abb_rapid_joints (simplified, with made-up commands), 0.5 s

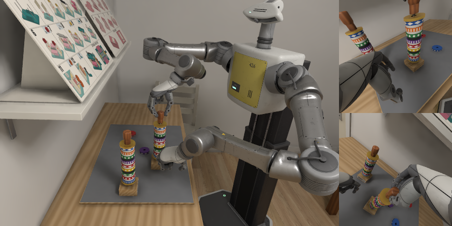R joints 87 36 -77 128 59 -106 124, 550 4 1142, 0 1 -100, 95 -30 0, 22, tips 15 29 134, 26 67 135, 6 68 135, -11 46 60. L joints 41 60 -56 122 63 -49 36, 549 142 964, -24 -25 -94, -79 61 4, 38, tips 13 -13 128, 16 -89 130, 7 -47 80, -11 -44 71. Torso joints 820. Base. Camera 882 816 1569, -38 -82 -44, -92 40 5
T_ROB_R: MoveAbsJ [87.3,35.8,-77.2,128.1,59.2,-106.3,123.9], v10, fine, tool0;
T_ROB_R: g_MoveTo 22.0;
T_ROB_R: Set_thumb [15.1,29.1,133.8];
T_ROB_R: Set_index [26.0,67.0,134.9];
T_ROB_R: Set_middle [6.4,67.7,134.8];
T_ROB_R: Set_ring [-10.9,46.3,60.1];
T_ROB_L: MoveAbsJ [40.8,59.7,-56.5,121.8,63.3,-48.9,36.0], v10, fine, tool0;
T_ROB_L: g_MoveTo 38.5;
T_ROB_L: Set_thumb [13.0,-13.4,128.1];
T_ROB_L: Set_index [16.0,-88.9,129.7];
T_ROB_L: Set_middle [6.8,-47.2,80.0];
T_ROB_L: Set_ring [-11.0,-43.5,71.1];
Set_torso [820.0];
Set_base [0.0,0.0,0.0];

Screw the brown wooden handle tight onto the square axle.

T_ROB_R: MoveAbsJ [89.8,35.6,-78.3,127.5,62.1,-106.6,127.2], v20, fine, tool0;
T_ROB_R: g_MoveTo 7.2;
T_ROB_R: Set_thumb [13.1,37.2,131.8];
T_ROB_R: Set_index [25.0,64.0,133.9];
T_ROB_R: Set_middle [6.4,63.7,133.8];
T_ROB_R: Set_ring [-10.8,46.2,60.4];
T_ROB_L: MoveAbsJ [41.2,60.0,-56.2,122.2,63.7,-49.2,36.2], v10, fine, tool0;
T_ROB_L: g_MoveTo 38.8;
T_ROB_L: Set_thumb [12.7,-12.8,128.7];
T_ROB_L: Set_middle [6.8,-47.2,80.1];
T_ROB_L: Set_ring [-11.0,-43.5,71.2];
Set_torso [814.7];
Set_base [0.1,0.0,0.0];
